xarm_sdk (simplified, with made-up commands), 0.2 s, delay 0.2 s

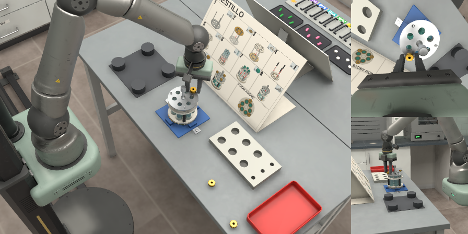R 492 -103 968, 0 0 -100, -67 74 0, 26. Base. Camera -67 -767 2004, 35 47 -81, 81 -59 0
arm.set_servo_cartesian([492.5, -102.6, 968.5, -179.9, -0.2, -138.2])
arm.set_gripper_position(200)
base.move(0.0, 0.0, 0.0)

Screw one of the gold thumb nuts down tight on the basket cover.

arm.set_servo_cartesian([492.7, -102.5, 968.8, -180.3, -0.1, -87.2])
base.move(0.0, 0.1, 0.0)
